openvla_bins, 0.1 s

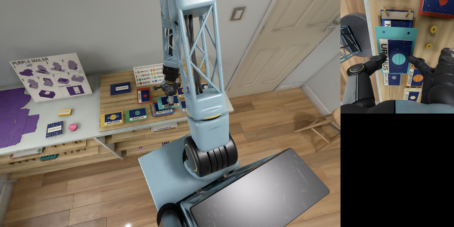R -11 -96 998, -7 50 87, -19 -86 48, 56, tips 0 -42 176, 30 115 166, 0 38 178, -30 114 166. Camera 940, 0 -49 -87

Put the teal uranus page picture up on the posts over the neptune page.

129 128 127 128 130 128 69 128 128 128 128 128 128 128 128 128 128 128 128
